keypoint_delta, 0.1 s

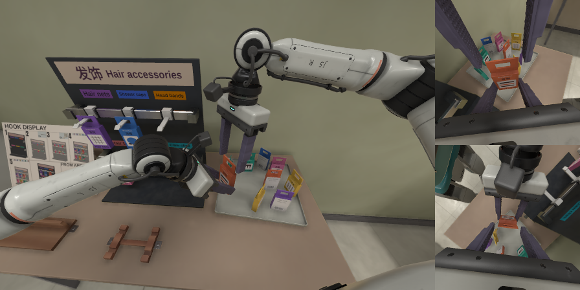R 40 284 300, -8 100 -5, -51 0 86, 73. L 21 378 289, 55 76 34, 53 0 -85, 57. Base. Head -18 38. Camera 577, 0 62 79, 100 0 0

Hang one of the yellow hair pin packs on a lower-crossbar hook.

R532508512486498491491499494 L490493489496500516493501502 B500500500
